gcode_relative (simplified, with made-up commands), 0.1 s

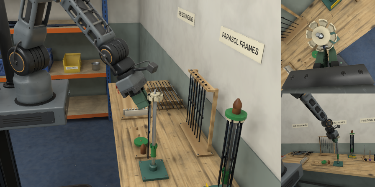R 450 -290 265, 45 -28 -85, -52 -85 0, 8. Camera 296 -1070 654, 17 90 -41, 98 -18 0

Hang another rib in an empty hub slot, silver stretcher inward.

G91 G1 X-6.5 Y3.3 Z-0.1 A0.0 B0.0 C0.0 S8.9
